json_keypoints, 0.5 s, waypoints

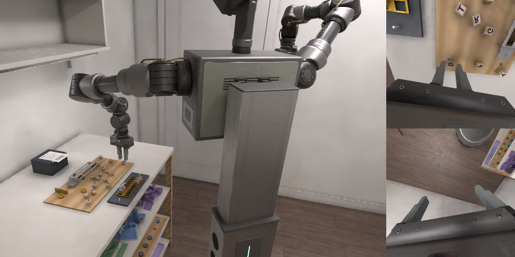R 419 -447 491, 0 0 -100, 0 100 0, 110. L 474 391 53, 0 0 -100, 62 79 0, 24. Base. Camera -762 423 742, 87 -29 -39, -29 -95 4
{"right": {"points": [418.8, -447.0, 611.1, 418.8, -512.0, 491.1, 418.8, -382.0, 491.1]}, "left": {"points": [473.7, 391.0, 173.5, 487.6, 408.3, 53.5, 460.3, 373.5, 53.5]}, "base": [0.0, 0.0, 0.000]}

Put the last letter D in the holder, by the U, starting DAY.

{"right": {"points": [419.1, -447.0, 611.0, 419.1, -512.0, 491.0, 419.0, -382.0, 491.0]}, "left": {"points": [473.0, 390.4, 152.1, 487.1, 407.6, 32.1, 459.5, 373.0, 32.1]}}
